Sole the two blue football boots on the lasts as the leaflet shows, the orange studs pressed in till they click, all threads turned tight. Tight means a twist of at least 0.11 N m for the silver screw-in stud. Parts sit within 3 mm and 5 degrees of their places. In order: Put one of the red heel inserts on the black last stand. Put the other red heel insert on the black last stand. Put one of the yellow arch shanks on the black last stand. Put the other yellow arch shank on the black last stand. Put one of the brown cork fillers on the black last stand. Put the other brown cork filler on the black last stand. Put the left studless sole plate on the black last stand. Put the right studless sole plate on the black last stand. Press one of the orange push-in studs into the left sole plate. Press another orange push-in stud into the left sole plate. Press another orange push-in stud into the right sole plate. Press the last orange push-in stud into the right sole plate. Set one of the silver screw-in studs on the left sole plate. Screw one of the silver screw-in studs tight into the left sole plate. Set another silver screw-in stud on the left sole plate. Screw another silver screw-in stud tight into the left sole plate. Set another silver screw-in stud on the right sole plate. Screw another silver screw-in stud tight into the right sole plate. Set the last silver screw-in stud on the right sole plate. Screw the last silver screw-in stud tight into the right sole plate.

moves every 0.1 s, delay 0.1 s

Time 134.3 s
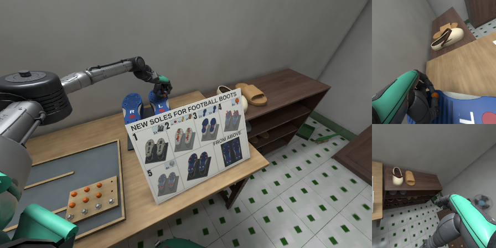C545 R613503299500600500535500594096t515488623i521606624m504606625r487607622l472604602e604488199 L465605404500600500431500428004t517467607i518442609m507455563r489457556l478458551e417543311 E520539

Lt501498499i501502499
Lt500501500i501500500
Lt500502500i500498500
Lt500503500i500497500
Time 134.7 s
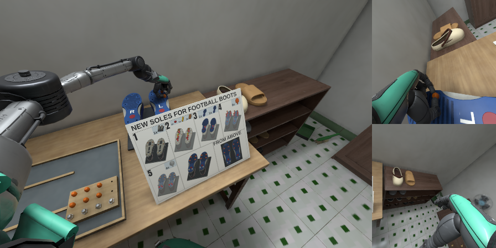C545 R613503299500600500535500594096t515488623i521606624m504606625r487607622l472604602e604489199 L465604404500600500431501428004t517468607i519442609m507455563r489457556l478458551e417542311 E520539

Lt500503500i500497500
Lt500507501i499492499m500501505r500501502l500500502
Lt500504500m500502507r500502506l501502505
Lm500502508r500501504l500502503
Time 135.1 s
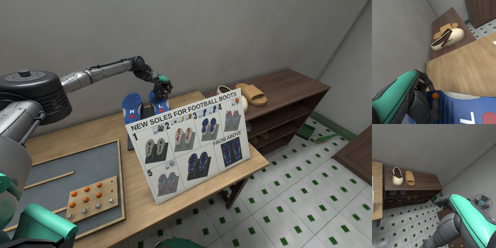C545 R613503299500600500535500594096t515488623i521606624m504606625r487607622l472604602e604489199 L465605404500600500431500428013t517473607i518436608m507456565r490458557l478458552e417542311 E520539

Lm499500506r501503504l501502505
L500498499m499499504r501502504l500500503
L500491499m500499503
L497484497500501500500m500500502r500500502l500500502
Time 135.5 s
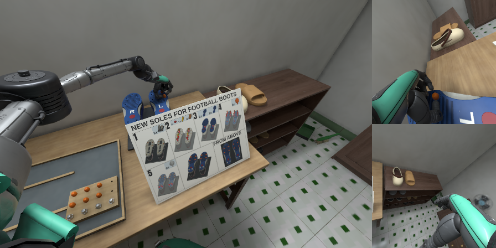C545 R613503299500600500535500594096t515488623i521606624m504606625r487607622l472604602e604489199 L465604404500600500431500428015t517474607i518432608m506456573r490461563l479460557e417542311 E520539

L489484486500504500500r500500502l500501502
L479489475500507500500r500499501e466491483
L471494465500510500500r500499501e459493477
L467498458499512500500e458497472
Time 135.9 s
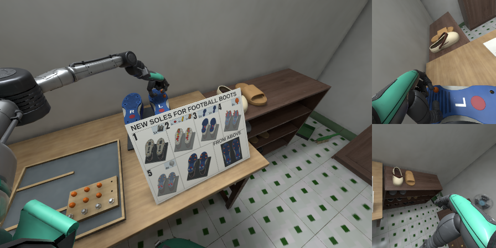C545 R613503299499600500535500594096t515488623i521606624m504606625r487607622l472604602e604488199 L459598396500600501426501433015t517474607i518432608m506457574r491460565l478461559e408539307 E520539

L466500455499512500500e459499467
L467501454499512499500
L469500452499513499500
L470500451499514500500
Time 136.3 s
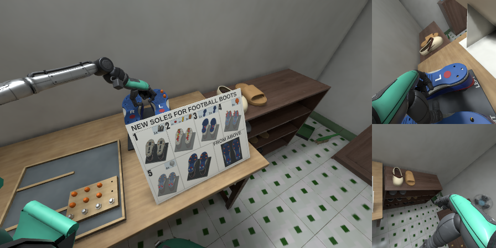C545 R613503299500600500535500594096t515488623i521606624m504606625r487607622l472604602e604489199 L445599378500600501415501447015t517474607i518432608m506457574r491460565l478461559e391538293 E520539

L471500451499514500500
L472501451499513500500
L474500450499513500500
L476500449499513500500
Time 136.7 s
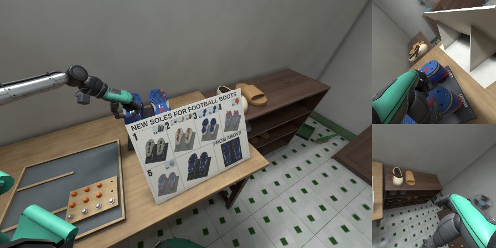C545 R613503299500600500535500594096t515488623i521606624m504606625r487607622l472604602e604489199 L433599357500600502407500464015t517474607i518432608m506457574r491460565l478461559e379537277 E520539

L477503448498513500500e485498460
L479506448498513499500e489500460
L483513449499513499500e492500463
L485521450499512500500
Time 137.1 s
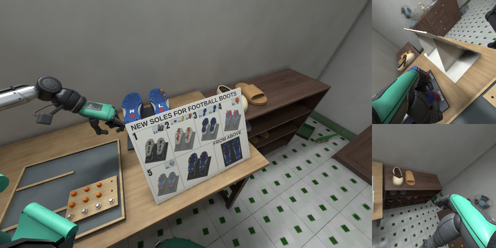C545 R613503299500600500535500594096t515488623i521606624m504606625r487607622l472604602e604488199 L424600335500600501402500482015t517474607i518432608m506457574r491460565l478461559e373535259 E520539

L487524451499511500500
L489526451499511500500
L490526451499512500500
L491526452499512500500
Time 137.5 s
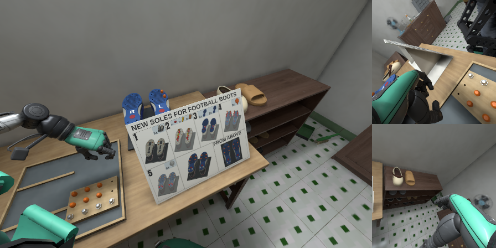C545 R613503299500600500535500594096t515488623i521606624m504606625r487607622l472604602e604489199 L419611314500600501400500499015t517474607i518432608m506457574r491460565l478461559e371534244 E520539

L492526455499511500500e502499478
L493526461499509500500
L495525475500505500500
L497522489500502500500
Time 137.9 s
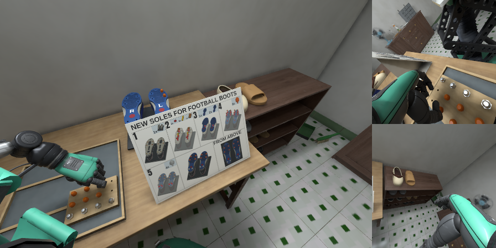C545 R613503299500600500535500594096t515488623i521606624m504606625r487607622l472604602e604488199 L415622296500600501401500514015t517474607i518432608m506457574r491460565l478461559e372532234 E520539

L499514497
hold
hold
hold
L500508500
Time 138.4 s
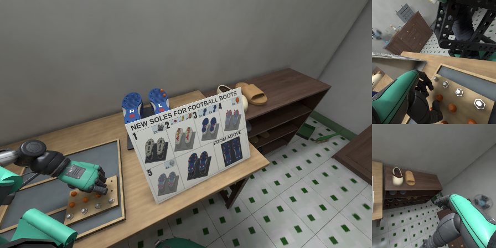C545 R613503299500600500535500594096t515488623i521606624m504606625r487607622l472604602e604488199 L415627294500600501401500515015t517474607i518432608m506457574r491460565l478461559e371533235 E520539

L500516500
L500516500
L500511500
L500505500
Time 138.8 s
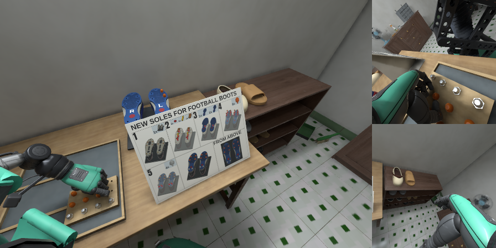C545 R613503299500600500535500594096t515488623i521606624m504606625r487607622l472604602e604488199 L415632294500600501401500515015t517474607i518432608m506457574r491460565l478461559e371534238 E520539

hold
hold
Lt501495500i500505500
hold
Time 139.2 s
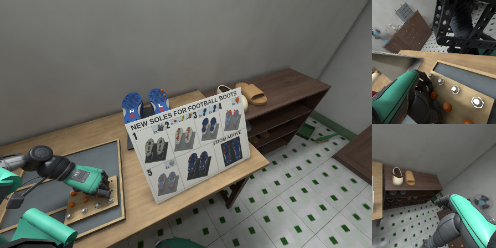C545 R613503299500600500535500594096t515488623i521606624m504606625r487607622l472604602e604488199 L415634294500600501401500515015t517474607i518432608m506457574r491460565l478461559e371534239 E520539

Li500505500
Li501505500
Li501505500
Lt500498500i501505500
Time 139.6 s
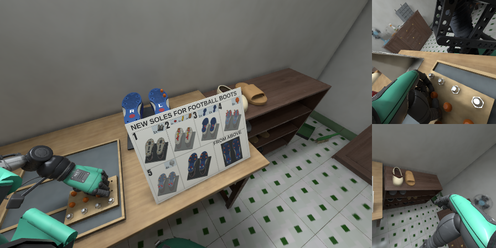C545 R613503299500600500535500594096t515488623i521606624m504606625r487607622l472604602e604488199 L415634294500600501401500515007t518469607i518438608m506457574r491460565l478461559e371534239 E520539

Lt500497499i500501499
Lt500499499i500501499
Lt500499498i500503498m500500499
Lt500497498i501506498m500500497r500500497l501500497
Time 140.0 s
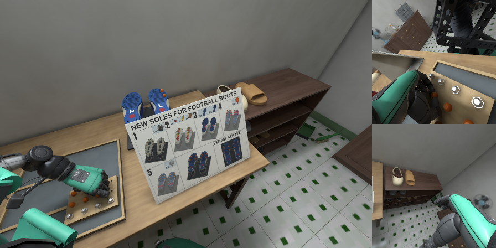C545 R613503299500600500535500594096t515488623i521606624m504606625r487607622l472604602e604488199 L415634294500600501401500515005t518468607i518440608m506457574r491460565l478461559e371534239 E520539

Lt500495497i501507497
Lm500500497
L500497500t500495498i501508497m500500497r500500497l501499498
L500493500m500500497l501499498
